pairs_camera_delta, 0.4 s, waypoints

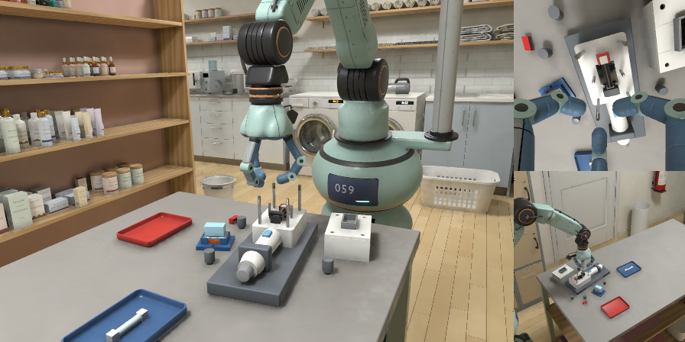R 20 24 735, 2 97 26, 42 22 -88, 34, tips 0 -25 132, 22 12 132, -22 12 132. Base. Camera 1145, -3 -97 -26

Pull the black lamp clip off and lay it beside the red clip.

position x=+12 y=+13 z=-19 rotation rx=-0.5 ry=-14.1 rz=-4.1 grip=+2 thumb thumb_x=+0 thumb_y=-1 thumb_z=+0 index index_x=+1 index_y=+0 index_z=+0 middle middle_x=-1 middle_y=+1 middle_z=+0 | base forward=+0 left=+0 turn_left=+0.0
